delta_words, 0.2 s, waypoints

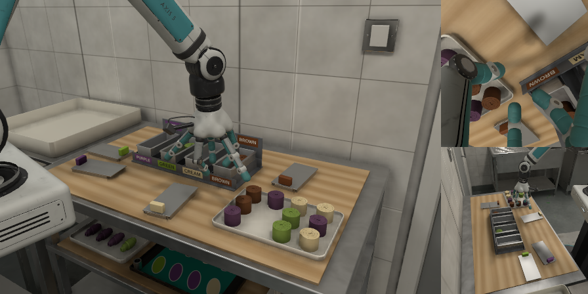R -25 383 804, 4 100 7, 53 -8 84, 46, tips 0 -31 146, 112 -36 130, 18 25 146, -18 25 147, -112 -37 130. Base. Camera 492, -1 39 92, 100 2 0

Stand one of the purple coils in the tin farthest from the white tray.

R right 40 near 90 tipnear 2 tipleft 1 close 1t500500500i500500500m499499500r500500500l500500500 B500500500
